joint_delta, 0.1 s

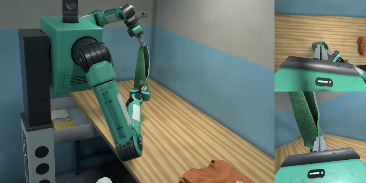R joints 14 27 -56 116 142 17 -118, 505 49 1038, 70 71 3, 71 -70 1, 3. L joints 92 42 -71 128 74 -96 71, 518 128 1279, 51 -10 -86, -20 -98 0, 3. Torso joints 781. Base. Camera -367 -1408 1696, 46 81 -37, 88 -47 6

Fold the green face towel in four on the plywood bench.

R523536500484516402530497 L477530511516503552413498 B500500500
